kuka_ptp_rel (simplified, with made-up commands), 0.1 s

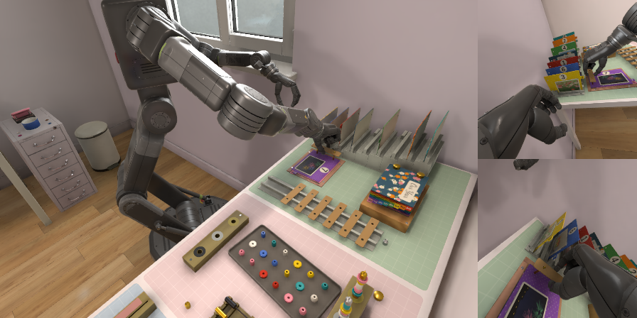R joints 49 57 -83 87 26 -17 38, 522 -301 48, 26 -4 -96, 85 48 21, 10, tips 15 28 125, 15 64 126, 7 43 73, -10 41 65, -21 40 58. L joints 41 21 -58 86 52 -44 16, 491 -41 116, -6 -37 -93, -80 58 -18, 31, tips 15 -24 124, 21 -70 125, 4 -69 125, -12 -70 122, -28 -72 109. Torso joints 393. Base. Camera 1 -998 644, 21 77 -60, 95 -31 -7

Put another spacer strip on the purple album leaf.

R: PTP_REL {A1 -0.54, A2 -0.33, A3 0.34, A4 -0.49, A5 -0.45, A6 0.25, A7 0.12}
R: GRIP(7.7)
